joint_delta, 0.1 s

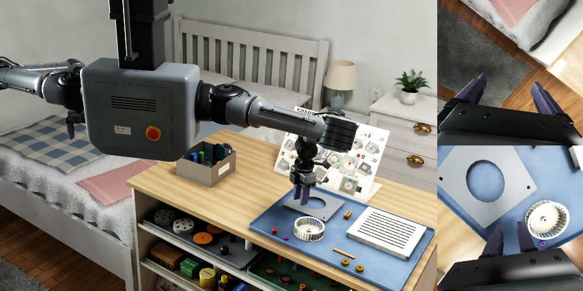R joints 96 109 -120 125 -70 -16 -24, 213 -498 86, 0 0 -100, -80 -61 0, 32. L joints 103 83 -109 128 -84 -3 -46, 331 401 181, 1 0 -100, 0 -100 0, 94. Torso joints 492. Base. Camera -1273 -488 1004, 88 18 -44, 20 -98 2

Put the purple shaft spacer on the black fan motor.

R468564523453524520327500 L502500502501497503501500 T498
